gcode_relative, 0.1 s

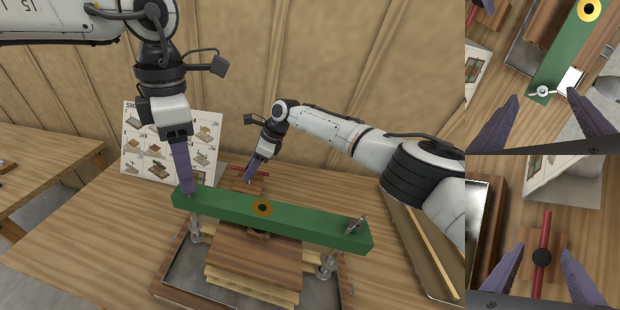R 648 -57 839, 10 33 -94, 96 -29 0, 60. L 435 99 1036, -1 -1 -100, -93 -37 1, 78. Base. Head 0 38. Camera 156 0 1297, 79 0 -62, 0 -100 0

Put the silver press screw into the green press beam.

T1 G91 G1 X-0.8 Y-0.2 Z0.6 A0.0 B0.0 C0.0 S20.2
